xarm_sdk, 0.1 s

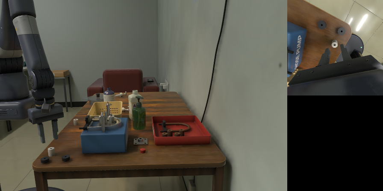R 310 -246 74, 0 0 -100, -76 -65 0, 36. Base. Camera 650 -1049 414, 2 97 -23, 100 -3 -2
arm.set_servo_cartesian([310.2, -245.7, 73.8, -179.9, 0.1, -49.3])
arm.set_gripper_position(278)
base.move(0.0, 0.0, 0.0)

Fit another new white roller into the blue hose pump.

arm.set_servo_cartesian([310.3, -245.0, 69.4, -179.9, 0.1, -49.3])
base.move(-0.1, 0.0, 0.0)
